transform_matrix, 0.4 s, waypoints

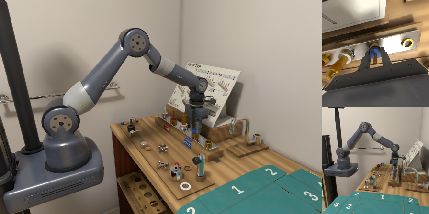R 615 -53 83, 0 0 -100, 8 -100 0, 30. Base. Camera 51 -730 510, 46 82 -34, 87 -49 -1
matrix: 0.997 0.078 0.001 0.615 0.078 -0.997 -0.003 -0.053 0.001 0.003 -1.000 0.083; gripper: 0.030
base: 0.000 0.000 0.000

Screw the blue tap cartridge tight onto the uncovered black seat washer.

matrix: 0.991 0.134 -0.001 0.616 0.134 -0.991 -0.003 -0.053 -0.001 0.003 -1.000 0.083; gripper: 0.041
